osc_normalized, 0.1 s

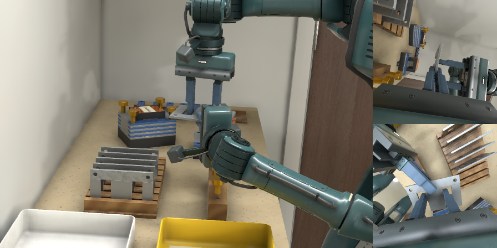R 430 -63 178, -1 -1 -100, 91 -41 0, 40. L 434 -40 167, 9 -100 1, 1 1 100, 5. Base. Camera 646 1118 553, -15 -94 -32, -99 14 5

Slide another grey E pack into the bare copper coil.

[0.000, 0.000, 0.000, 0.000, 0.000, 0.000, 0.50, 0.001, 0.000, -0.004, 0.006, 0.000, 0.001, 0.69, 0.000, 0.000, 0.000]
